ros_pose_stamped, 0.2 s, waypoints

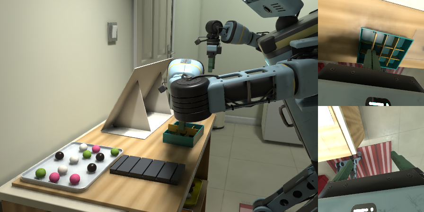R 402 -459 215, -1 -1 -100, 0 -100 1, 110. L 442 86 73, 4 -1 -100, -14 -99 0, 1. Base. Camera 261 1066 423, 26 -93 -27, -96 -27 2
right_pose: {position: {x: 0.4016, y: -0.4593, z: 0.2154}, orientation: {x: 1.000, y: 0.000, z: -0.003, w: 0.003}}
right_gripper: {position: 0.1100}
left_pose: {position: {x: 0.4420, y: 0.0861, z: 0.0725}, orientation: {x: 0.997, y: -0.069, z: 0.019, w: 0.003}}
left_gripper: {position: 0.0009}
base: {forward: 0.0000, left: 0.0000, turn_left: 0.000}

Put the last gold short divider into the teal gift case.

right_pose: {position: {x: 0.4015, y: -0.4593, z: 0.2154}, orientation: {x: 1.000, y: 0.000, z: -0.003, w: 0.003}}
left_pose: {position: {x: 0.4428, y: 0.0854, z: 0.0673}, orientation: {x: 0.998, y: -0.069, z: 0.003, w: 0.002}}
left_gripper: {position: 0.0000}
